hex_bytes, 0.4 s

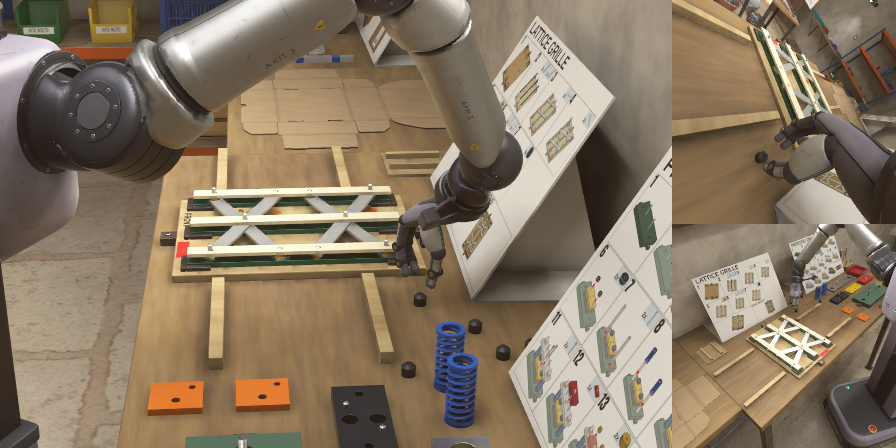R 108 586 1197, 0 100 0, -57 0 82, 27, tips 13 20 104, 20 59 105, 5 59 106, -8 34 56. Base. Camera 628, 0 40 92, 100 -1 0

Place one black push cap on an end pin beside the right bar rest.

7FA7EE906800800800AC3800800800800800800800800800800800800800800800
